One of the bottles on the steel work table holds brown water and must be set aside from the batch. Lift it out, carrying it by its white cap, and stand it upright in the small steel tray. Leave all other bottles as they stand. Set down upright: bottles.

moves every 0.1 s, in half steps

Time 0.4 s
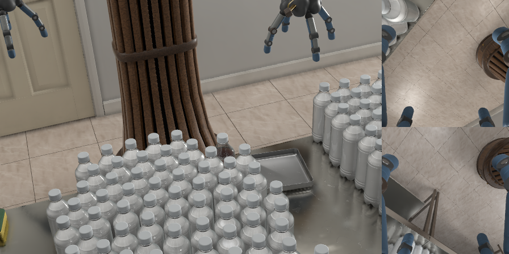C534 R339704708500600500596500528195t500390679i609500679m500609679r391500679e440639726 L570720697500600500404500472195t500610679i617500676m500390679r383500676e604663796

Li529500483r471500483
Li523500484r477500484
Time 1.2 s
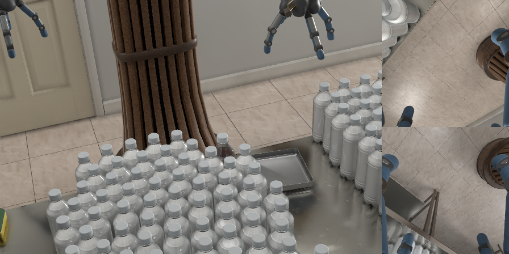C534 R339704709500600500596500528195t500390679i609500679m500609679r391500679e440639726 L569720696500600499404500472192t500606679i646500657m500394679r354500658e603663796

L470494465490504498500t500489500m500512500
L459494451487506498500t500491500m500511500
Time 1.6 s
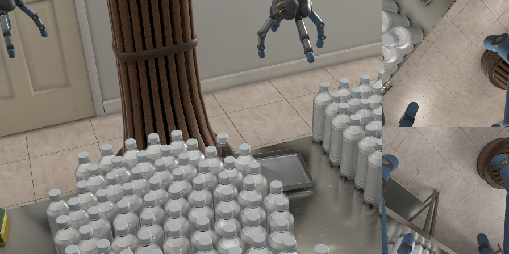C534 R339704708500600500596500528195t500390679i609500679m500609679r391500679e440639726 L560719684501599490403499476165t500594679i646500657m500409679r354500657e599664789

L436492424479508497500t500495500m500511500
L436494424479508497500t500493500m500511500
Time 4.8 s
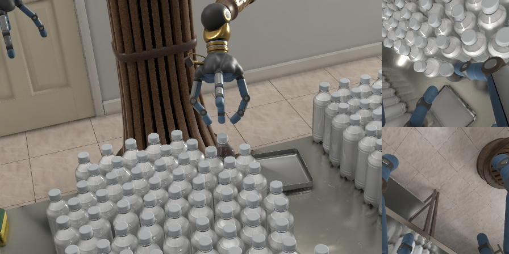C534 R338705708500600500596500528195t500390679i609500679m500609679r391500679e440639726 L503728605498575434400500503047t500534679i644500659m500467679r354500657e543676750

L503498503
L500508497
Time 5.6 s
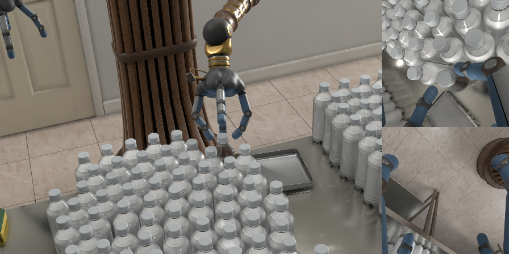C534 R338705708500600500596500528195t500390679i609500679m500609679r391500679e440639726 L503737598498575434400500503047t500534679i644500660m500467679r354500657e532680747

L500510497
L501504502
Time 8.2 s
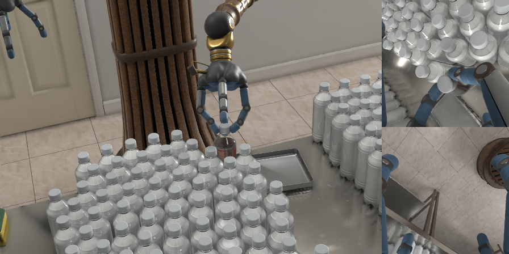C534 R338705708500600500596500528195t500390679i609500679m500609679r391500679e440639726 L504731599498575434400500503023t500521678i627500672m498479678r375500672e535677747

L548458530r508500504
L562464534
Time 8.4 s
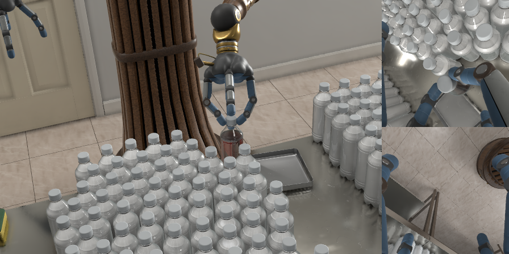C534 R338705708500600500596500528195t500390679i609500679m500609679r391500679e440639726 L511726602498575434400500503023t500521678i622500674m499479678r381500675e542675749

L576476537i496500502r505500502
Re502504499 L587488541e570504529
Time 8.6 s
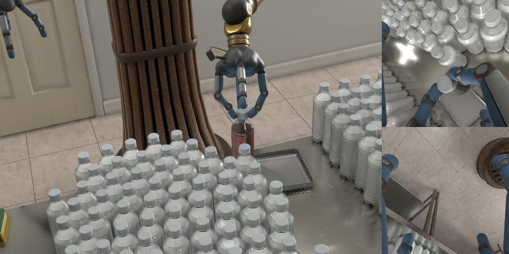C534 R338705708500600500596500528195t500390679i609500679m500609679r391500679e440639726 L519724606498575434400500503023t500521678i621500675m499479678r383500676e551675752

L592496541i495500502m503521488e569506530
L589496541e564510534
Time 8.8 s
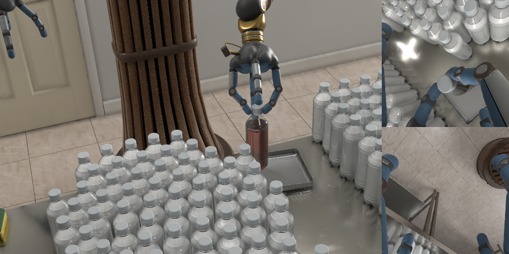C534 R338704708500600500596500528195t500390679i609500679m500609679r391500679e440639726 L530724610498575434400500503023t500521678i618500676m499479678r384500677e560675757

L578504538e552512529
L566508533i498500501e540514524
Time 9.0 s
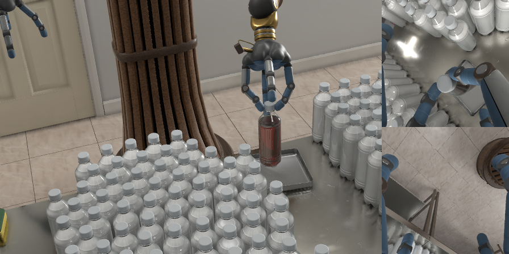C534 R338705709500600500596500528195t500390679i609500679m500609679r391500679e440639726 L538725614498575434400500503023t500521678i617500677m500479678r384500677e568676761

L549510526e526516517
L534508518e514508509
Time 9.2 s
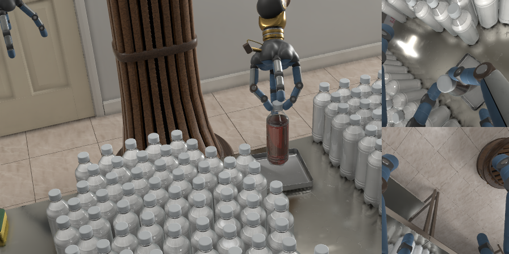C534 R339704708500600500596500528195t500390679i609500679m500609679r391500679e440639726 L543727616498575434400500503023t500521678i615500677m500479678r384500677e572678764

L519510513
L509508508
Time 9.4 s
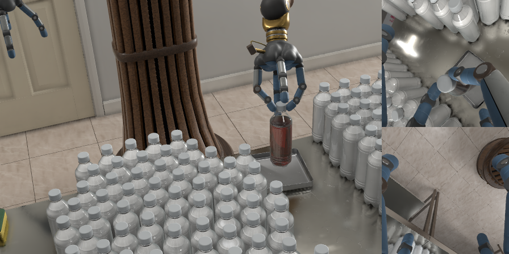C534 R339704708500600500596500528195t500390679i609500679m500609679r391500679e440639726 L545728616498575434400500503023t500521678i615500677m500479678r384500677e574678765

hold
hold
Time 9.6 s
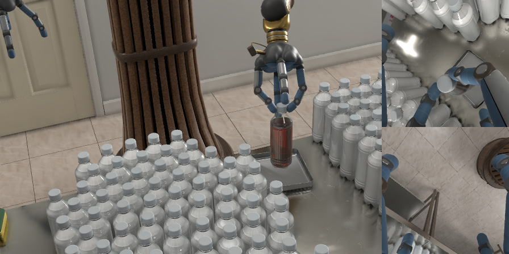C534 R339704708500600500596500528195t500390679i609500679m500609679r391500679e440639726 L545729616498575434400500503023t500521678i615500677m500479678r384500677e574679765

hold
hold
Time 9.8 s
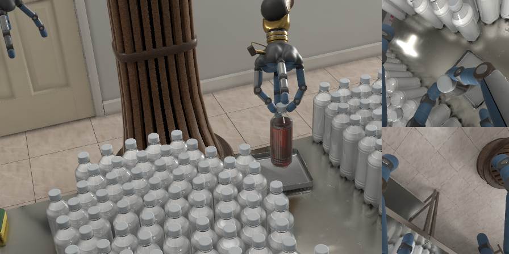C534 R338704708500600500596500528195t500390679i609500679m500609679r391500679e440639726 L545729616498575434400500503023t500521678i615500677m500479678r384500677e574679765

hold
hold
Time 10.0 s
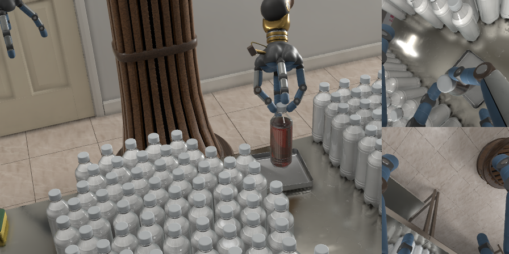C534 R339704708500600500596500528195t500390679i609500679m500609679r391500679e440639726 L545729616498575434400500503023t500521678i615500677m500479678r384500677e574679765

L498496504
hold
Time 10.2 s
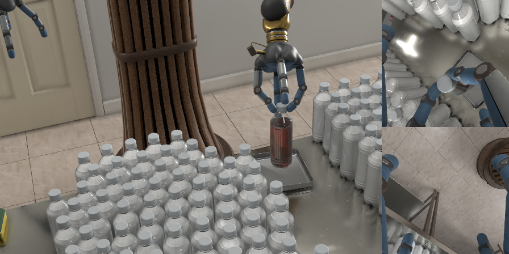C534 R339704708500600500596500528195t500390679i609500679m500609679r391500679e440639726 L545729616498575434400500503023t500521678i615500677m500479678r384500677e574679765

hold
L498494504
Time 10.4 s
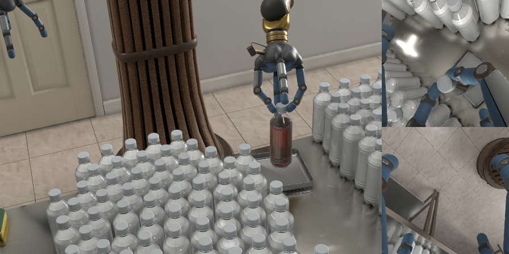C534 R338704708500600500596500528195t500390679i609500679m500609679r391500679e440639726 L545729616498575434400500503023t500521678i615500677m500479678r384500677e574679765

hold
L498496504
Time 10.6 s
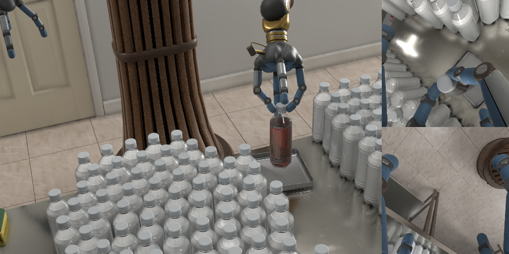C534 R338704708500600500596500528195t500390679i609500679m500609679r391500679e440639726 L544729616498575434400500503023t500521678i615500677m500479678r384500677e574679765

L500510506
L500522506
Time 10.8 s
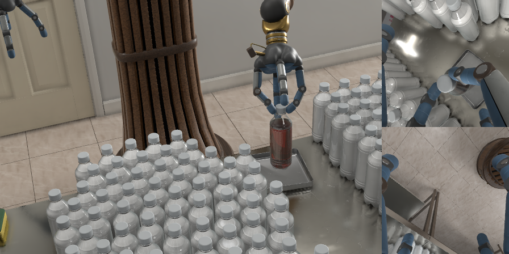C534 R338704708500600500596500528195t500390679i609500679m500609679r391500679e440639726 L544731617498575434400500503023t500521678i615500677m500479678r384500677e574679765

L500528503
L500524503
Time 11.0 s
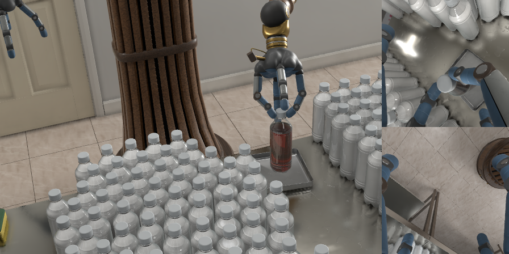C534 R338704708500600500596500528195t500390679i609500679m500609679r391500679e440639726 L544735616498575434400500503023t500521678i615500677m500479678r384500677e573682765

L500518506
L500508506
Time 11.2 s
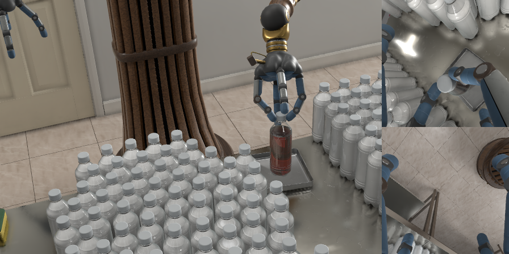C534 R338705708500600500596500528195t500390679i609500679m500609679r391500679e440639726 L544737616498575434400500503023t500521678i615500677m500479678r384500677e573683765

L498502504
hold
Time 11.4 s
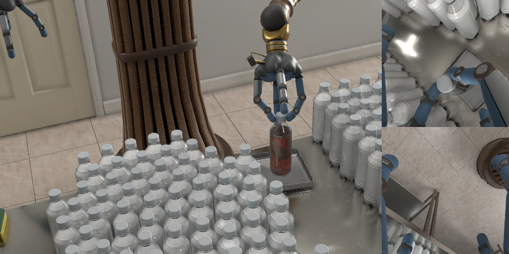C534 R338704709500600500596500528195t500390679i609500679m500609679r391500679e440639726 L544737616498575434400500503023t500521678i615500677m500479678r384500677e573684765

hold
hold
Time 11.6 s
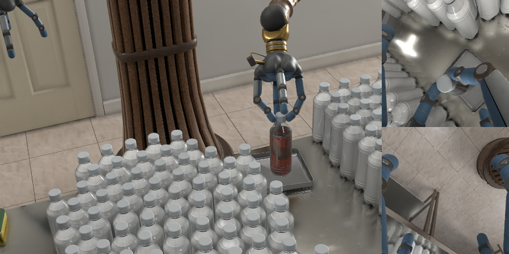C534 R338704709500600500596500528195t500390679i609500679m500609679r391500679e440639726 L544737616498575434400500503023t500521678i615500677m500479678r384500677e573684765

hold
hold
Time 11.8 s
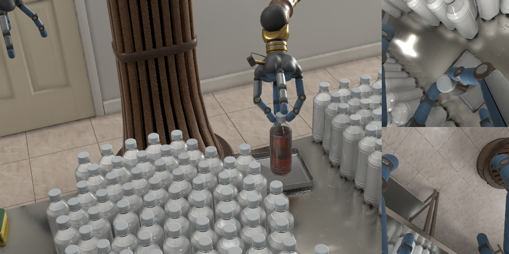C534 R338704708500600500596500528195t500390679i609500679m500609679r391500679e440639726 L544737616498575434400500503023t500521678i615500677m501479678r384500677e573684765

hold
hold
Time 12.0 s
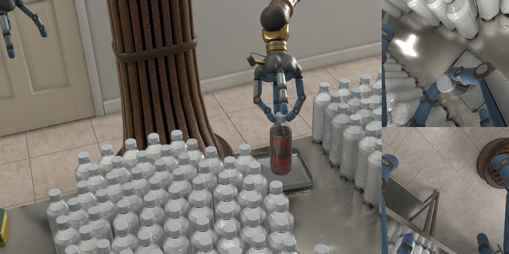C534 R338704708500600500596500528195t500390679i609500679m500609679r391500679e440639726 L544737616498575434400500503023t500521678i615500677m501479678r384500677e573684765

Lt500492496m501510495
L500498506t500501500m500501500
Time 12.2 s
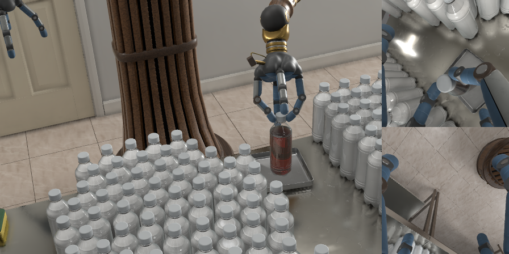C534 R338704708500600500596500528195t500390679i609500679m500609679r391500679e440639726 L544737617498575434400500503024t500521678i615500677m501478678r384500677e573684765

Lm500499500
L501496507t500502500m500499500
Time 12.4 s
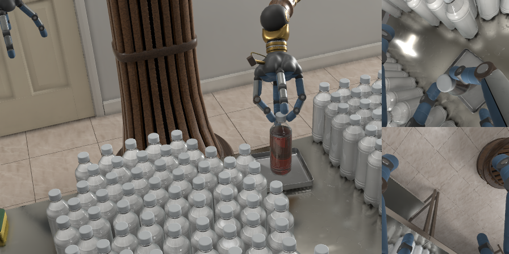C534 R338704709500600500596500528195t500390679i609500679m500609679r391500679e440639726 L544737617498575434400500503027t500523679i615500677m501477679r384500677e573684765

L499490511t500501499m500498499
L500480518t500502499m500498499
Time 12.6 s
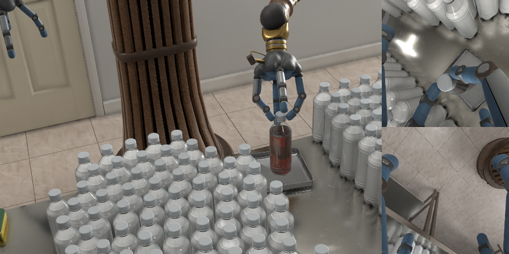C534 R338705708500600500596500528195t500390679i609500679m500609679r391500679e440639726 L544736618498575434400500503029t500524678i615500677m501476678r384500677e574683766

L501468528t500509500i513500493m500491500r487500494e516482510
L502456538t500514501i517500491m500486501r483500491
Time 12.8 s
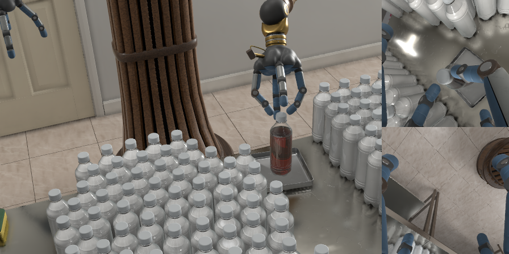C534 R338704708500600500596500528195t500390679i609500679m500609679r391500679e440639726 L544732621498575434400500503037t500529678i621500675m501472678r378500674e577682768

L501442550t500516501i517500490m499483501r480500488
L499434557i516500489r484500489
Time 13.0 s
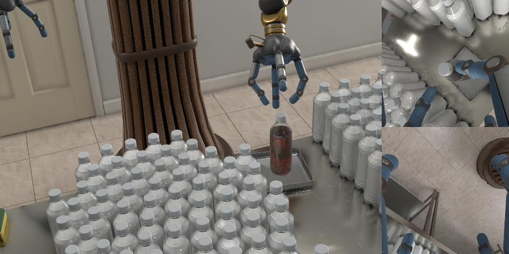C534 R338704709500600500596500528195t500390679i609500679m500609679r391500679e440639726 L545726627498575433400500503058t500539679i631500669m500462679r367500667e582679771

L497436554i515500489r486500489e531468526
L494444545t500502500r490500492
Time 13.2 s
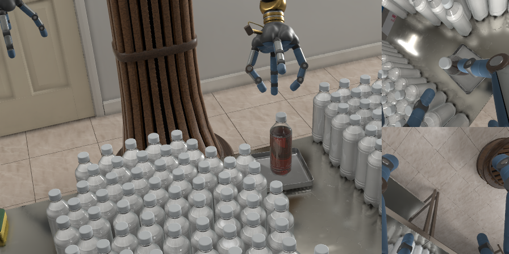C534 R339704709500600500596500528195t500390679i609500679m500609679r391500679e440639726 L544719632498574433400500503065t500542679i642500661m500458679r359500661e586675775

L495456534i507500494
L497468524
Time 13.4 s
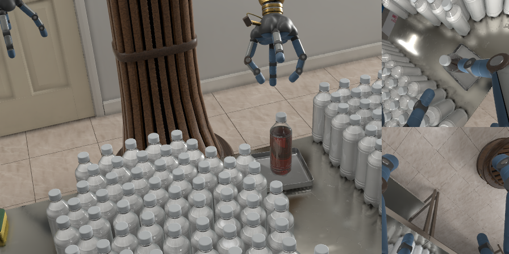C534 R338704709500600500596500528195t500390679i609500679m500609679r391500679e440639726 L544715635498575433400500503066t500543679i645500659m500457679r355500658e588673777

L498482513
hold
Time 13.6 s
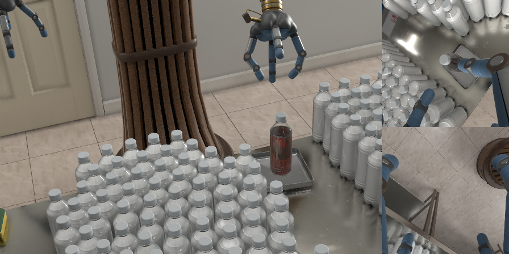C534 R339704709500600500596500528195t500390679i609500679m500609679r391500679e440639726 L544714636498575434400500503066t500543679i645500658m500457679r355500658e589672777

hold
hold
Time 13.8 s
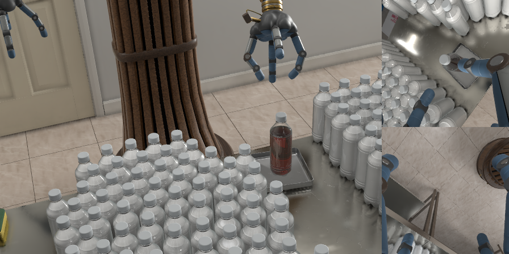C534 R339704708500600500596500528195t500390679i609500679m500609679r391500679e440639726 L544714636498575434400500503066t500543679i646500658m500457679r355500658e589672777

hold
hold
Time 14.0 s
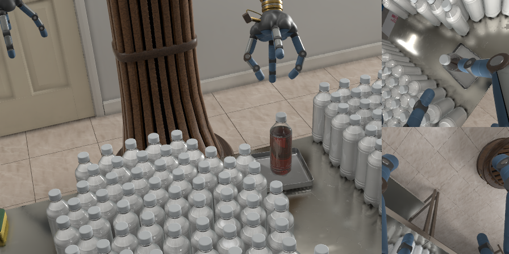C534 R339704708500600500596500528195t500390679i609500679m500609679r391500679e440639726 L544714636498575434400500503066t500543679i646500657m500457679r355500658e589672777

hold
hold
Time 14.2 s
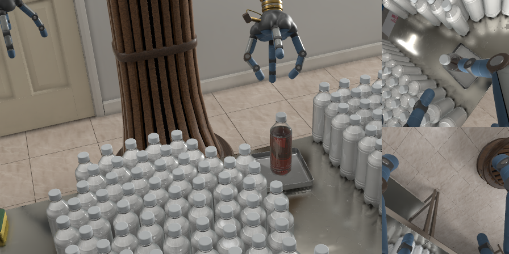C534 R339704709500600500596500528195t500390679i609500679m500609679r391500679e440639726 L544714636498575434400500503066t500543679i646500657m500457679r355500658e589672777

hold
hold
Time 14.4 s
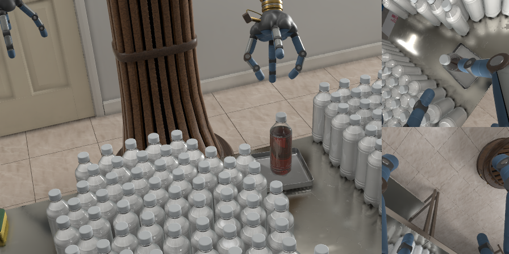C534 R339704708500600500596500528195t500390679i609500679m500609679r391500679e440639726 L544714636498575434400500503066t500543679i646500657m500457679r355500658e589672777

done
